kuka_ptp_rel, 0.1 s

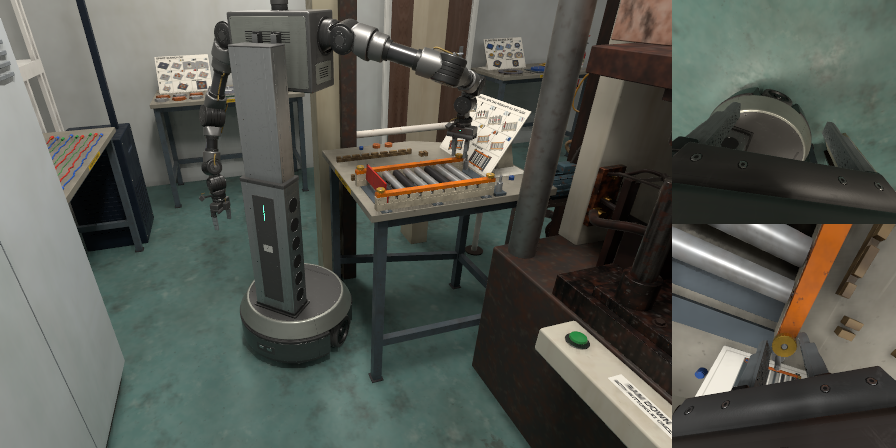R joints 8 76 -25 80 -71 -11 95, 331 -654 947, 0 0 -100, 22 98 0, 38. L joints 1 29 -122 44 15 -18 -145, -22 384 562, 0 0 -100, 98 18 0, 110. Torso joints 926. Base. Camera -1402 -974 1549, 78 41 -48, 45 -89 -2

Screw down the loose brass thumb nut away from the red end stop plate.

R: PTP_REL {A1 1.00, A2 0.34, A3 -1.67, A4 0.14, A5 0.55, A6 0.43, A7 -12.25}
R: GRIP(43.7)
